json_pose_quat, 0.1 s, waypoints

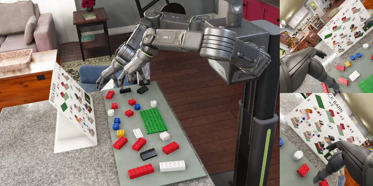R 616 -195 134, 10 -7 -99, 99 8 10, 81, tips 13 -11 103, 20 89 104, 5 90 105, -8 33 56, -18 33 50. L 526 92 285, 0 0 -100, -100 0 0, 81, tips 13 11 103, 20 -89 104, 5 -90 105, -9 -34 55, -18 -33 50. Base. Camera 670 1156 853, -13 -86 -50, -97 21 -9
{"right": {"position": [0.616, -0.195, 0.134], "rotation": [0.064, 0.678, 0.732, 0.008], "gripper": 0.081, "thumb": [0.013, -0.011, 0.103], "index": [0.020, 0.089, 0.104], "middle": [0.005, 0.090, 0.105], "ring": [-0.008, 0.033, 0.056], "little": [-0.018, 0.033, 0.050]}, "left": {"position": [0.526, 0.092, 0.285], "rotation": [0.000, 0.707, -0.707, -0.001], "gripper": 0.081, "thumb": [0.013, 0.011, 0.103], "index": [0.020, -0.089, 0.104], "middle": [0.005, -0.090, 0.105], "ring": [-0.009, -0.034, 0.055], "little": [-0.018, -0.033, 0.050]}, "base": [0.000, 0.000, 0.000]}

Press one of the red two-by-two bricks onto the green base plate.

{"right": {"position": [0.603, -0.187, 0.118], "rotation": [-0.002, 0.729, 0.685, 0.000], "thumb": [0.013, -0.010, 0.103], "middle": [0.004, 0.090, 0.105], "little": [-0.018, 0.032, 0.050]}, "left": {"position": [0.526, 0.091, 0.285], "thumb": [0.013, 0.010, 0.103], "ring": [-0.009, -0.034, 0.056]}}
